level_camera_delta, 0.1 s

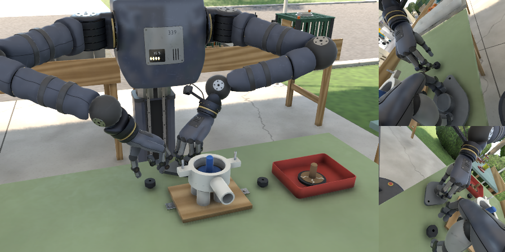R -104 504 812, 0 100 0, 88 0 47, 47, tips 15 16 124, 23 78 125, 6 77 125, -10 40 66, -21 39 59. L 1 525 910, 0 100 1, 67 -1 74, 44, tips 15 -16 125, 24 -76 126, 6 -74 126, -10 -40 66, -21 -39 59. Base. Camera 558, 0 42 91, 100 0 0

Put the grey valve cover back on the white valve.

R500500500500500500501t500500500i500500500m500500500r500500500l500500499 L500504500500500500491t500495500i500507500m500506500l501500499 B500500500
